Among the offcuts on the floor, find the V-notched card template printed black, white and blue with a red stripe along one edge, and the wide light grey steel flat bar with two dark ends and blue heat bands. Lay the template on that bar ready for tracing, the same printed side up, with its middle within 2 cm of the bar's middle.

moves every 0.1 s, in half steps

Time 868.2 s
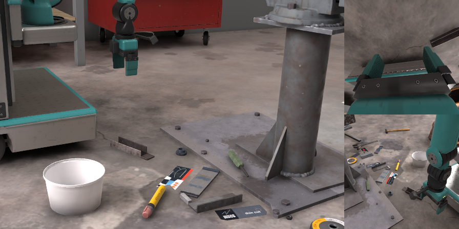C520 R465608655500600500548500412094e465480655

R500500500500500500497
R504500493500508500500
R510502482500518500496
R518506466500528500500
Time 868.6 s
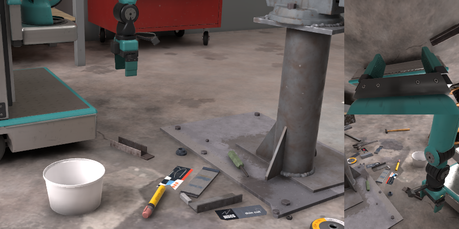C520 R466608652500600500540500408088e466480654

R528508449500534500497
R536508435500538500500
R539508428500542500496
R540510426498544499500
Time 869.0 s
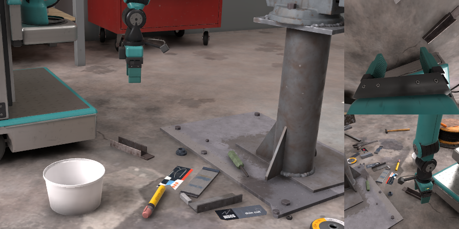C520 R474610638500600500510500401081e473482640

R540510426498546499497
R542510424500550500500
R540510426500552500497
R540510426498554499500
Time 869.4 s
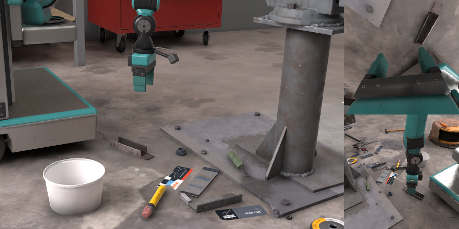C520 R483612622500600500472500404075e478484623

R540512426497554501497
R542514424499556502500
R540514426500558500496
R539516428500558500500
